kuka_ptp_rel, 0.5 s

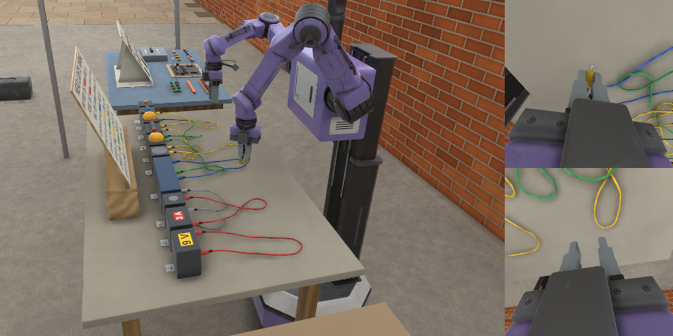R joints 169 74 12 127 -47 -97 67, 390 -334 946, 0 0 -100, 4 -100 0, 30. L joints 148 7 31 128 -30 -40 131, 365 99 880, -1 0 -100, 88 -47 -1, 11. Torso joints 705. Base. Camera 722 1394 1569, -25 -84 -47, -96 26 5

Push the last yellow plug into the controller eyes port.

R: PTP_REL {A1 -0.18, A2 -0.11, A3 0.14, A4 -0.14, A5 0.08, A6 0.07, A7 -0.11}
L: PTP_REL {A1 -14.53, A2 10.82, A3 3.84, A4 -19.60, A5 -4.90, A6 -17.37, A7 -35.16}
L: GRIP(0.0)
